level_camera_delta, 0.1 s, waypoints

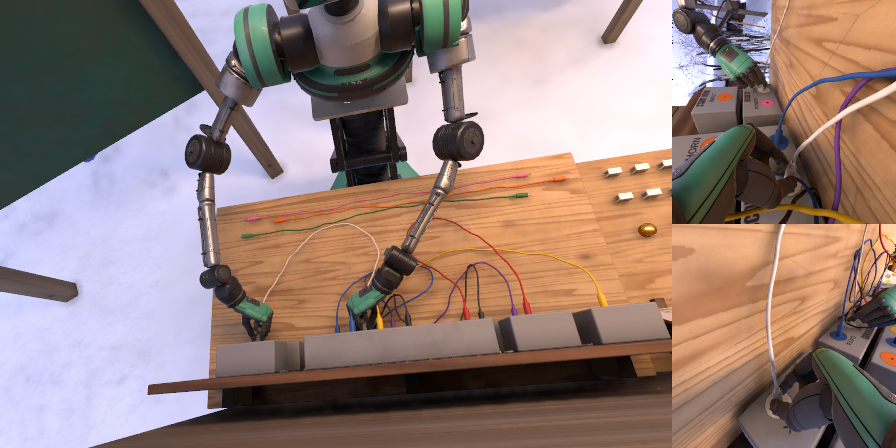R -397 972 55, -16 57 -80, 91 41 11, 0, tips 18 36 124, 16 58 125, 7 45 63, -10 43 57, -22 42 51. L -99 972 78, 0 67 -74, 100 6 6, 0, tips 16 -36 124, 17 -57 125, 7 -45 64, -10 -43 57, -22 -42 51. Base. Camera 1021, -17 92 36, 98 18 0

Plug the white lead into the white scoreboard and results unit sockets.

R499499485500499500499t504535482i507465480r500499499l500500500 L505501484498498500499t504464481i506535480m500500499r500500499l500500500 B499500500
